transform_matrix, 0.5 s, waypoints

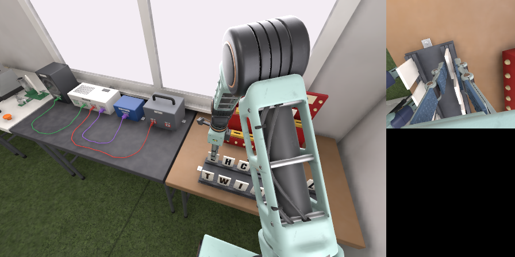R 458 214 87, 0 0 -100, 100 0 0, 20. Base. Camera -5 161 750, 64 22 -74, 32 -95 0
matrix: -0.005 1.000 0.005 0.458 1.000 0.005 -0.004 0.214 -0.004 0.005 -1.000 0.087; gripper: 0.020
base: 0.000 0.000 0.000

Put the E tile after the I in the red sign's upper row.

matrix: -0.004 1.000 0.002 0.458 1.000 0.004 -0.004 0.214 -0.004 0.002 -1.000 0.088; gripper: 0.000
